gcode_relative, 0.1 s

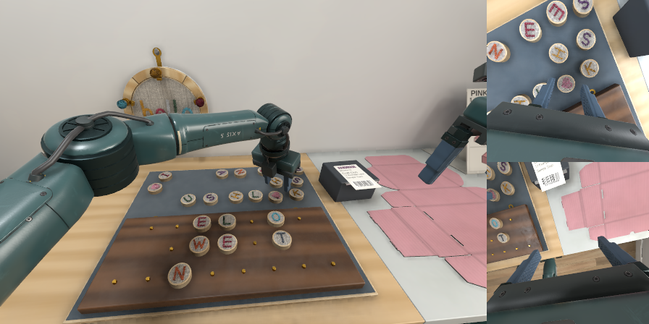R 352 -382 229, 13 -1 -99, 0 -100 1, 110. L 549 -134 69, 23 -19 -96, -64 -77 0, 49. Base. Camera 118 -7 413, 85 -6 -53, -7 -100 0

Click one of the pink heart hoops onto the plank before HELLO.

T2 G91 G1 X-0.7 Y0.9 Z-10.5
